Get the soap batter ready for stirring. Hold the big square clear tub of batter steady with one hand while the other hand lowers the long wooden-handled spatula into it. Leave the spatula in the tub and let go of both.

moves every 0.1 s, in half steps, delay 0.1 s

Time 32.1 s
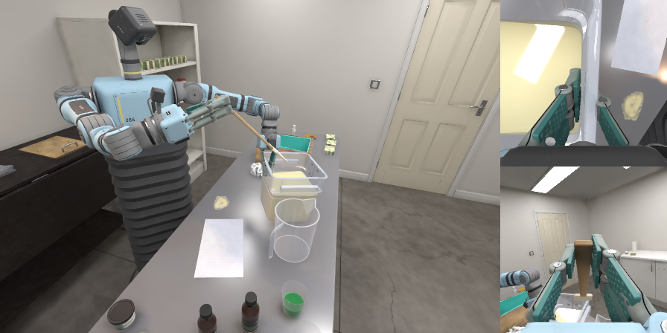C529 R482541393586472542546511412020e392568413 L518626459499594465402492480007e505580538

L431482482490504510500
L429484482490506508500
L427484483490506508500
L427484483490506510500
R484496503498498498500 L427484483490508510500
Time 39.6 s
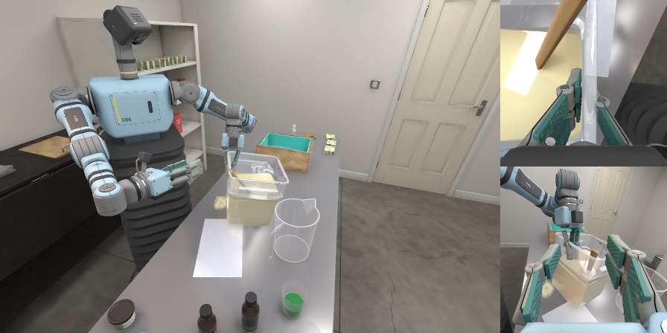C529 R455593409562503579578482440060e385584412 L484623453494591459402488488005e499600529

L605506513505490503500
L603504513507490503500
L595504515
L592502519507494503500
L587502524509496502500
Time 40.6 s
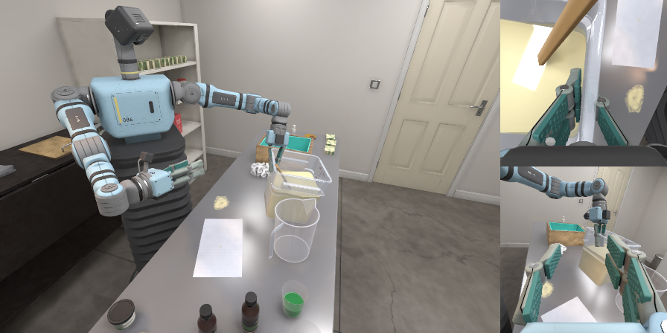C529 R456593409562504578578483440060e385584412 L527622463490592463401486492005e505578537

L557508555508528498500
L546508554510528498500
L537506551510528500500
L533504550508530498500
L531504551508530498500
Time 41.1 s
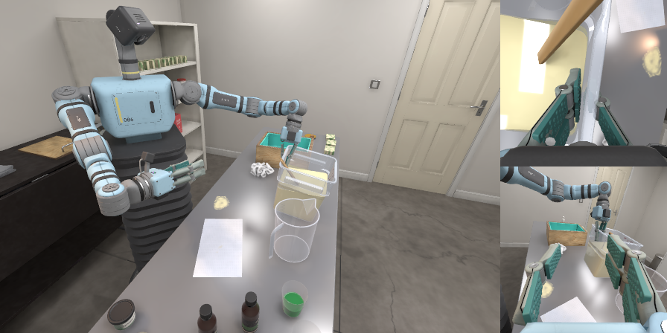C529 R457593409562504578578483440060e385584412 L539623476481593469403487521007e506581532

L525502552508530500500
L519502553508532500500
L512502555510530498500
L504504558509530496500
L501502563509530494500
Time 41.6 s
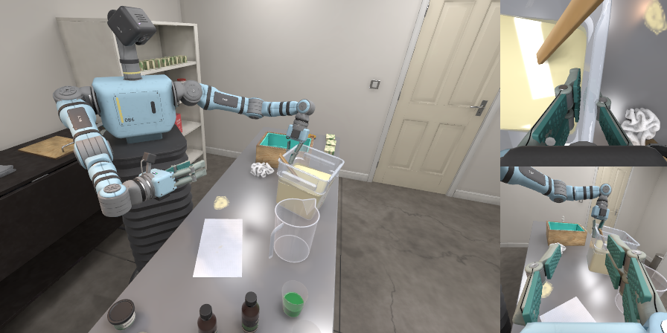C529 R458593409562504579578483440060e385584412 L546625487476594475414491550008e507581529

L496504560509528494500
L493502555509524496500
L491498543510516498500
L489496535510510498500
L488492521510504500500
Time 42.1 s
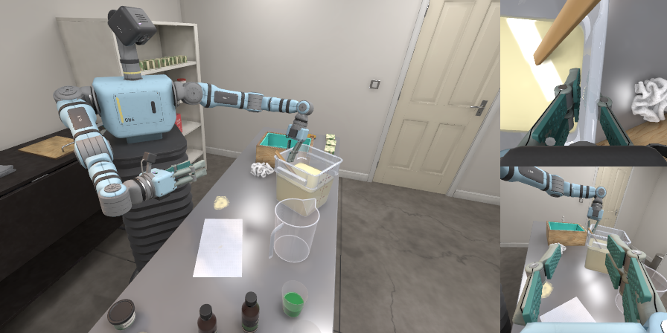C529 R458593409562504579578483440060e385584412 L547629499477595479427497568008e506576537

hold
hold
hold
L486496511509498502540
hold
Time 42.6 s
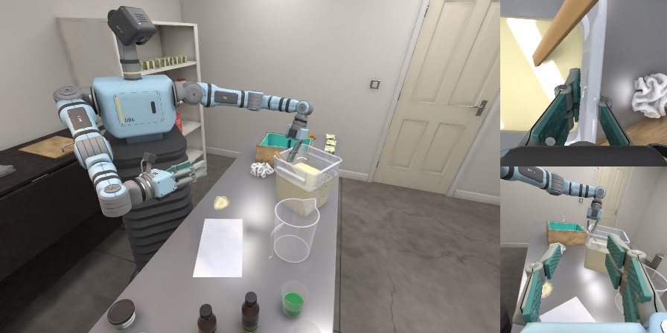C529 R458593409562504579578483440060e385584412 L547629499477595481428497570008e506574538

hold
hold
L498502500
hold
L502498500
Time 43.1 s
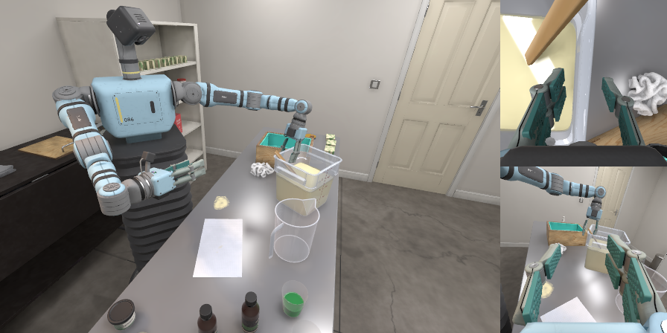C529 R457593410562504579578483440060e386584412 L546629501477596484428494569049e506574538

R500500500 L505480503498498500500
L509458506496496499500
L518436506493496497500
L523424503493496495500
L527426494488494492500
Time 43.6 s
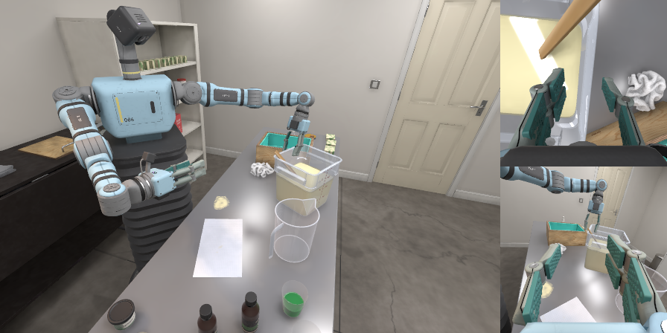C529 R457593409562504579578483440060e386584412 L549618502478595480426498567049e506572537

R500500498 L532426485485492489500
L529434484485492489500
L523444485487494488500
L514466491492496493500
hold
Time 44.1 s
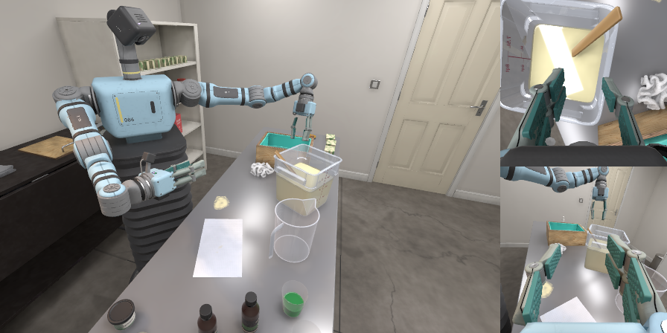C529 R457593409562504579578483440060e385584412 L556601499489594467422512562049e508569532

L500500498
L500502498500500498500
hold
hold
hold
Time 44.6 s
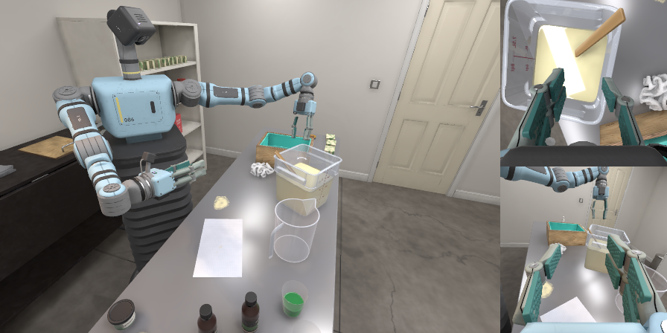C529 R457593409562504579578483440060e385584412 L557601499489594467422513561049e508569532

hold
hold
hold
hold
hold
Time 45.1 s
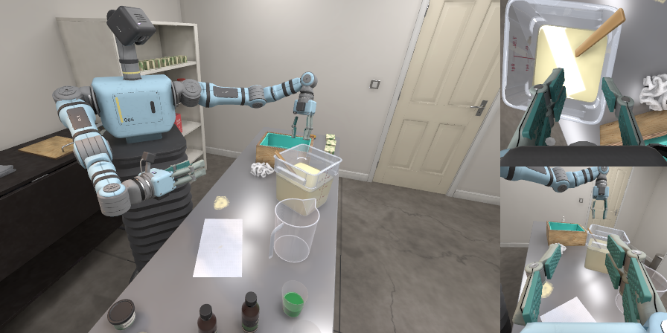C529 R457593409562504579578483440060e385584412 L557601499489594467422513561049e508569532

hold
hold
hold
hold
hold
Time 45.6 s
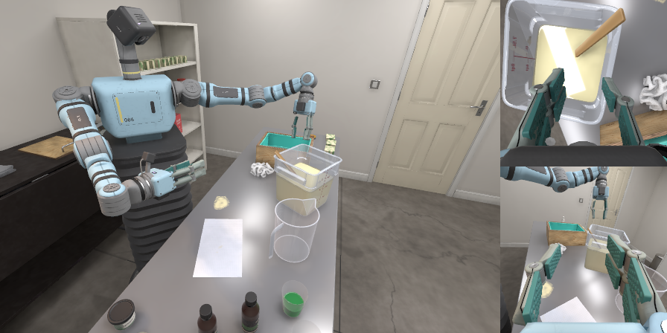C529 R457593409562504579578483440060e385584412 L557601499489594467422513561049e508569532

done
